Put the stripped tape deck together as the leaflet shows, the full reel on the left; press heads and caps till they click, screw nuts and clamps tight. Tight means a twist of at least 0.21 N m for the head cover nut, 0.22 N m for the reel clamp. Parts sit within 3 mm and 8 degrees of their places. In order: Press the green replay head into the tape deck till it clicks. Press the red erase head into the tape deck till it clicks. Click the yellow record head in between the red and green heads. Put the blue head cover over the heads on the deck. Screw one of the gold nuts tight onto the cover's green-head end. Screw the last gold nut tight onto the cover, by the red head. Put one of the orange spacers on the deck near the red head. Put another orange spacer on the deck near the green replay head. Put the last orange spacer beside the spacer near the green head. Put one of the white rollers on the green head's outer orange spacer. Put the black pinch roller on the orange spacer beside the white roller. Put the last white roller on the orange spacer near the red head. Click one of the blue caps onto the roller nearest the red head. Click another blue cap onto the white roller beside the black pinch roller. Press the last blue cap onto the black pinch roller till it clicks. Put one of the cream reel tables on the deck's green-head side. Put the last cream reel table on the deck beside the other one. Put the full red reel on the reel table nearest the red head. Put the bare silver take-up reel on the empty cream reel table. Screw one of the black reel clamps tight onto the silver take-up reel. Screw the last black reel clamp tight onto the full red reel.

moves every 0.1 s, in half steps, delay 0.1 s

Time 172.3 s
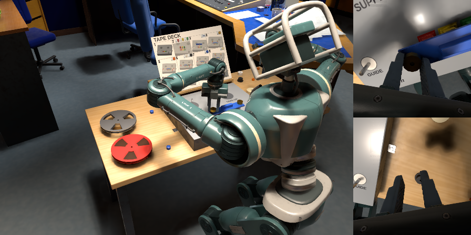C536 R616671568500600500556500583026e684639542 L544682507501600500594499466026e488628458

L502500501500606500500
L502500501500604500500
L502500501500604500500
L502500501500606500500
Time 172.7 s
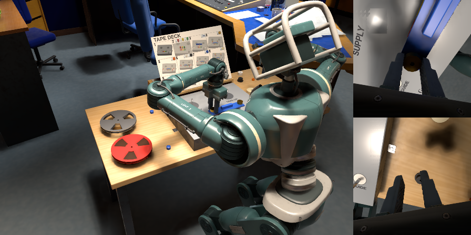C536 R616671568500600500556500583026e684639542 L544682508501600500544500410026e488631458

L502500501500606500500
L502500501500606500500
L502500501500606500500
L502500501500606500500
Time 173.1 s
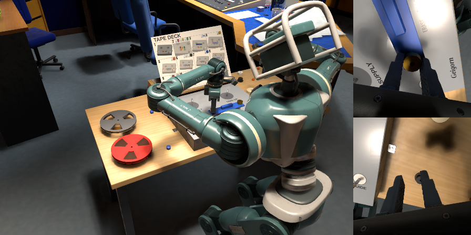C536 R616671568500600500556500583026e684639542 L544682508501600500469500405026e488634459

L503500499500604500500e498504499
L503500499500604500500
L503500499500606500500
L503500499500606500500
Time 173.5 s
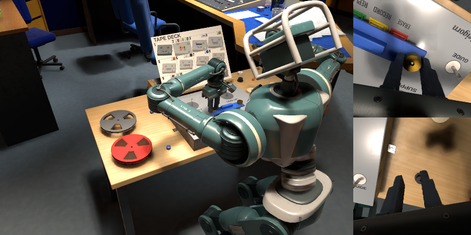C536 R616671568500600500556500583026e684639542 L544682508500600500408501462026e488635459

L503500499500606500500
L503500499500606500500
L501500498500604500500
L501500498500598500500
